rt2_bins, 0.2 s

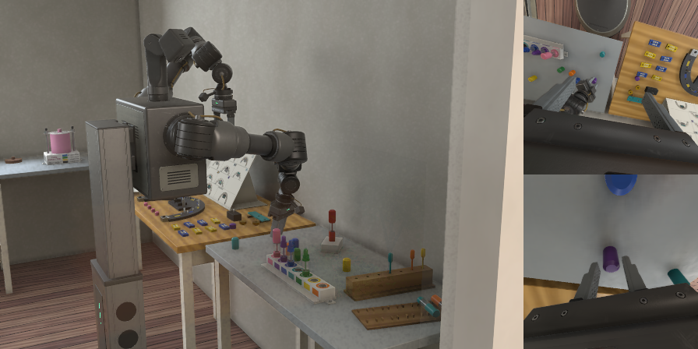R 504 99 40, -13 22 -97, -87 -50 0, 38. L 331 159 422, 0 0 -100, 0 100 0, 110. Base. Camera -492 -1811 734, 43 88 -21, 90 -44 -2

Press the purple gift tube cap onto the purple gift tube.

0 128 128 118 128 128 128 168 128 128 128 128 128 128 0 128 128 128
